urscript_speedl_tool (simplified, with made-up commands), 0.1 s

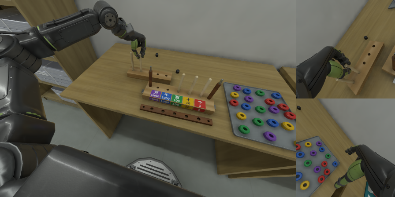R 627 210 274, 0 100 1, -6 -1 100, 96, tips 15 -12 123, 23 106 124, 6 106 125, -10 40 66, -21 39 60. L -42 287 517, 8 99 7, -72 10 -69, 5, tips 15 -34 125, 24 -55 126, 6 -53 126, -10 -41 66, -21 -40 59. Base. Camera 1224, 0 78 62, 100 0 0

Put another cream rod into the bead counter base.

right: speedl(in_tool([0.000, 0.000, 0.000, 0.00, 0.00, 0.00]), a=5)
right: rq_move(0)
right: set_thumb([0.000, 0.000, 0.000])
right: set_index([0.000, 0.000, 0.000])
right: set_middle([0.000, 0.000, 0.000])
right: set_ring([0.000, 0.000, 0.000])
right: set_little([0.000, 0.000, 0.000])
left: speedl(in_tool([0.000, 0.000, 0.000, 0.00, 0.00, 0.00]), a=5)
left: rq_move(255)
left: set_thumb([0.010, -0.057, -0.018])
left: set_index([0.002, 0.016, -0.008])
left: set_middle([0.000, 0.024, -0.011])
left: set_ring([0.000, -0.002, -0.023])
left: set_little([-0.003, 0.000, -0.032])
set_base([0.000, 0.000, 0.00])
